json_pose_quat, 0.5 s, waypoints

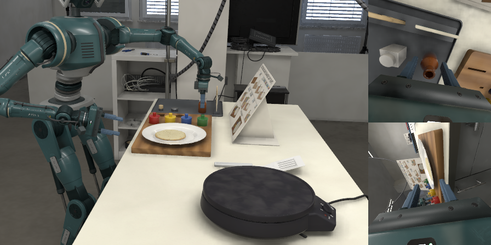R 362 -197 921, 83 51 -24, -20 -12 -97, 50. L 500 363 898, 0 1 -100, 34 -94 -1, 58. Base. Camera 1208 -1494 1432, -38 87 -30, 91 41 3
{"right": {"position": [0.362, -0.197, 0.921], "rotation": [0.541, -0.686, 0.384, -0.299], "gripper": 0.050}, "left": {"position": [0.500, 0.363, 0.898], "rotation": [0.003, -0.985, -0.171, 0.001], "gripper": 0.058}, "base": [0.000, 0.000, 0.000]}

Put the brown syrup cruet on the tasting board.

{"right": {"rotation": [0.541, -0.686, 0.384, -0.300]}, "left": {"position": [0.500, 0.363, 0.892], "rotation": [0.003, -0.985, -0.170, 0.000], "gripper": 0.018}}
